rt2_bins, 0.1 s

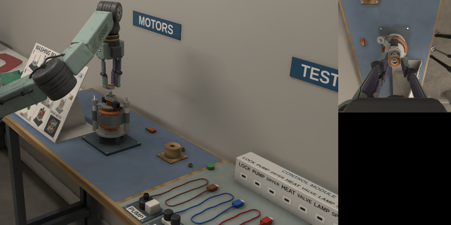R 632 -134 237, 0 0 -100, -100 1 0, 30. Base. Camera -238 -1481 791, 60 70 -38, 77 -64 4

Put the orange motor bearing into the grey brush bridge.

0 128 128 126 128 128 128 255 128 128 128
